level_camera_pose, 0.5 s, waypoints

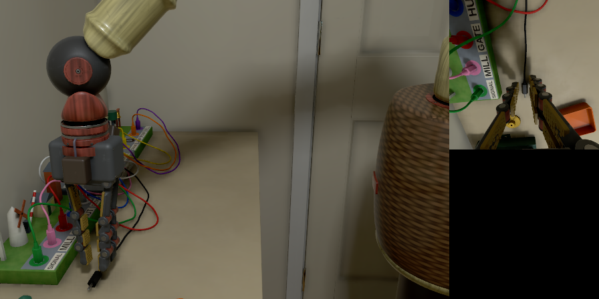R -199 389 576, -2 100 -7, 99 1 -12, 21. Base. Camera 433, 0 36 93, 100 1 0
R450597394498600493599501488021 B500500500

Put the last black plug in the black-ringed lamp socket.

R450603394499600492599500486021
